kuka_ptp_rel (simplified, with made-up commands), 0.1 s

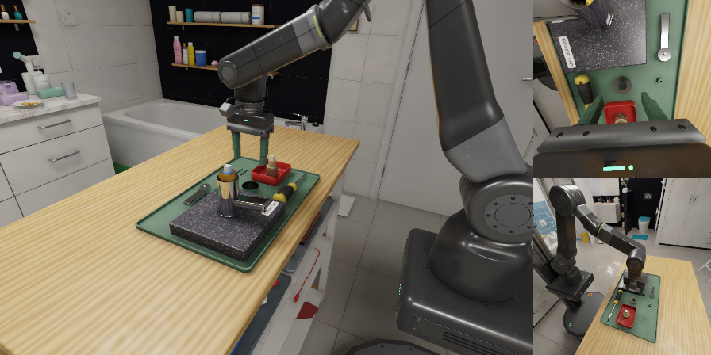R joints -2 38 79 0 64 94, 587 -44 106, 0 0 -100, 100 -3 0, 68. Torso joints 424. Base. Camera 240 570 419, 38 -80 -47, -89 -45 3

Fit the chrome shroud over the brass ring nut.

PTP_REL {A1 0.06, A2 0.88, A3 0.61, A4 0.11, A5 -1.57, A6 -0.37}
